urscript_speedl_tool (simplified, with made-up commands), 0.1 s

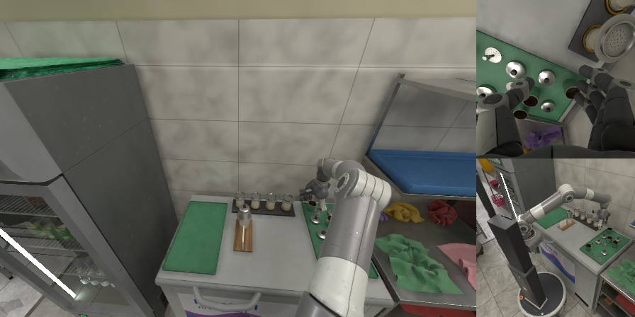R 419 761 710, -2 100 7, -29 -8 95, 80, tips 0 -52 176, 30 50 178, 0 51 179, -30 51 178. Base. Camera 901, 0 53 84, 100 0 0

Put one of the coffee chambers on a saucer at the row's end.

speedl(in_tool([-0.194, -0.125, 0.066, 0.08, 0.00, 0.04]), a=5)
rq_move(121)
set_thumb([0.000, 0.000, 0.000])
set_index([0.000, 0.000, 0.000])
set_middle([0.000, 0.000, 0.000])
set_ring([0.000, 0.000, 0.000])
set_base([0.000, 0.000, 0.00])
